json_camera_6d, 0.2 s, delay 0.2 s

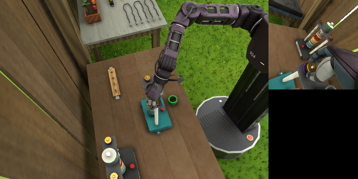R 103 61 914, 11 55 83, -64 68 -36, 22, tips 10 22 104, 21 55 105, 6 57 105, -8 33 49, -18 34 44. Base. Camera 1099, -10 -54 -83
{"arm": {"position": [0.103, 0.061, 0.914], "rotation": [0.761, 0.493, -0.421, -0.640, 0.677, -0.363], "gripper": 0.022, "thumb": [0.010, 0.022, 0.104], "index": [0.021, 0.055, 0.105], "middle": [0.006, 0.057, 0.105], "ring": [-0.008, 0.033, 0.049], "little": [-0.018, 0.034, 0.044]}, "base": [0.000, 0.000, 0.000]}

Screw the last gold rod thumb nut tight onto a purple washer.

{"arm": {"position": [0.103, 0.060, 0.914], "rotation": [0.604, 0.632, -0.486, -0.790, 0.556, -0.258], "gripper": 0.007, "thumb": [0.018, 0.050, 0.093], "index": [0.018, 0.042, 0.100], "middle": [0.005, 0.041, 0.098], "ring": [-0.008, 0.034, 0.047], "little": [-0.018, 0.034, 0.044]}, "base": [0.000, 0.000, 0.000]}
